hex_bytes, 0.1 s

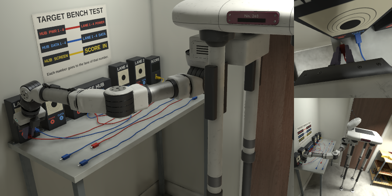R -516 552 1150, -34 90 28, 64 0 77, 15. Base. Camera 1450, -2 35 94, 100 7 0

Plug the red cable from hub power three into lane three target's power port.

83480981B800800800FFF800800800
